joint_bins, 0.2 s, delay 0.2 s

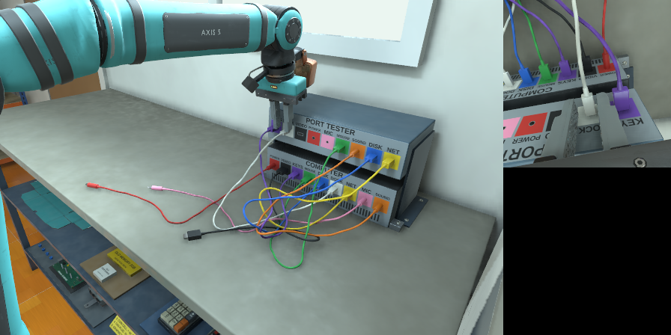R joints 5 3 89 1 77 -8, 734 -55 185, 20 1 -98, -4 100 0, 22. Base. Camera 99 -491 465, 68 57 -46, 65 -76 1

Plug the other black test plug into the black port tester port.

133 120 137 137 132 72 71 128 128 128
